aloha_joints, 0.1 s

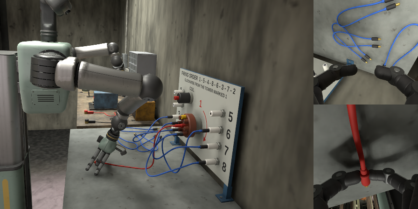R joints 85 8 -121 111 -53 6 -56, 255 13 10, -39 8 -92, -40 -91 9, 8, tips 0 -15 127, 23 93 137, 0 10 130, -23 85 142. L joints 90 90 -79 112 -81 18 27, 443 427 253, 20 -34 -92, 1 94 -35, 24, tips 0 22 129, 23 -102 129, 0 -20 130, -23 -101 131. Torso joints 818. Base. Camera 175 -1183 602, 28 93 -23, 96 -27 6
[1.570, 1.573, -1.372, 1.952, -1.420, 0.315, 0.465, 0.19, 0.000, 0.022, 0.129, 0.023, -0.102, 0.129, 0.000, -0.020, 0.130, -0.023, -0.101, 0.131, 1.475, 0.145, -2.108, 1.930, -0.926, 0.109, -0.982, 0.06, 0.000, -0.015, 0.127, 0.023, 0.093, 0.137, 0.000, 0.010, 0.130, -0.023, 0.085, 0.142, 0.818, 0.000, 0.000, 0.000]

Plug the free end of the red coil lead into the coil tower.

[1.570, 1.574, -1.371, 1.954, -1.420, 0.315, 0.467, 0.19, 0.000, 0.022, 0.129, 0.023, -0.102, 0.129, 0.000, -0.020, 0.130, -0.023, -0.103, 0.128, 1.547, 0.206, -2.052, 2.011, -0.962, 0.133, -0.895, 0.00, 0.000, 0.000, 0.118, 0.023, 0.089, 0.140, 0.000, -0.016, 0.111, -0.023, 0.089, 0.139, 0.818, 0.000, 0.000, 0.000]
